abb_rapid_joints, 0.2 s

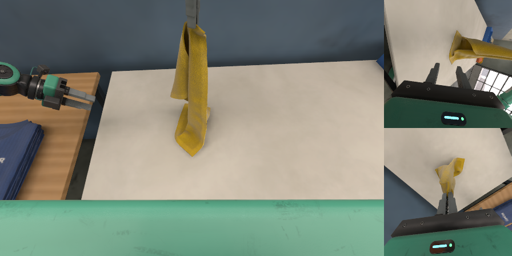R joints 114 16 -94 85 -67 95 6, 581 -2 428, -1 -1 -100, -89 46 1, 3. L joints 47 76 -59 101 131 -59 7, 531 346 186, 11 -79 -60, 0 -60 80, 43. Torso joints 688. Base. Head 0 57. Camera 125 2 665, 54 0 -84, 0 -100 0
T_ROB_R: MoveAbsJ [113.7,15.8,-94.4,84.9,-67.2,94.6,6.4], vmax, fine, tool0;
T_ROB_R: g_MoveTo 3.1;
T_ROB_L: MoveAbsJ [46.5,75.9,-58.9,100.8,130.6,-59.4,7.2], vmax, fine, tool0;
T_ROB_L: g_MoveTo 42.9;
Set_torso [688.5];
Set_base [0.0,0.0,0.0];
Set_head [-0.1,57.3];

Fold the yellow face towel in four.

T_ROB_R: MoveAbsJ [113.8,11.6,-95.3,80.0,-66.7,93.9,14.5], vmax, fine, tool0;
T_ROB_R: g_MoveTo 5.2;
